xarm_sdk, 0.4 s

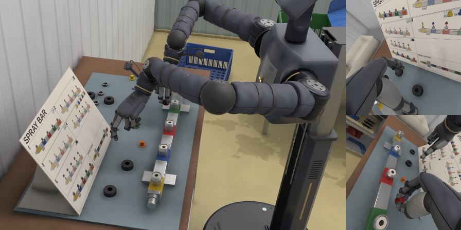R 452 -95 130, 0 0 -100, 50 87 0, 6, tips 16 35 124, 24 55 125, 6 58 125, -10 43 56, -22 42 51. L 610 108 151, 0 0 -100, -76 -64 0, 92, tips 15 7 124, 24 -100 125, 6 -100 125, -10 -40 66, -21 -39 60. Camera 665 1330 1063, -14 -81 -57, -99 13 5
right.set_servo_cartesian([452.3, -95.0, 130.0, -180.0, -0.1, 150.0])
right.set_gripper_position(52)
right.move_thumb(15.6, 35.3, 123.9)
right.move_index(24.1, 54.6, 124.8)
right.move_middle(5.7, 57.8, 125.2)
right.move_ring(-10.1, 43.3, 55.7)
right.move_little(-21.9, 41.6, 50.9)
left.set_servo_cartesian([610.2, 107.7, 151.0, -179.9, 0.1, -49.9])
left.set_gripper_position(818)
left.move_thumb(15.3, 7.1, 124.3)
left.move_index(23.6, -100.3, 125.4)
left.move_middle(6.1, -100.2, 125.3)
left.move_ring(-10.0, -40.4, 65.9)
left.move_little(-21.2, -38.9, 59.5)

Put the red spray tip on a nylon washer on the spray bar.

right.set_servo_cartesian([451.4, -12.0, 131.7, -180.2, -0.2, 149.9])
right.set_gripper_position(0)
right.move_thumb(16.2, 45.4, 120.7)
right.move_index(22.6, 49.7, 123.1)
right.move_middle(6.2, 52.1, 123.2)
right.move_ring(-10.4, 42.7, 55.8)
right.move_little(-21.4, 41.2, 51.3)
left.set_servo_cartesian([611.1, 108.1, 152.8, -179.9, 0.0, -49.9])
left.set_gripper_position(817)
left.move_thumb(15.1, 7.2, 124.0)
left.move_index(23.7, -100.6, 125.1)
left.move_middle(6.2, -100.2, 125.4)
left.move_ring(-10.0, -40.5, 65.9)
left.move_little(-20.9, -38.8, 59.6)
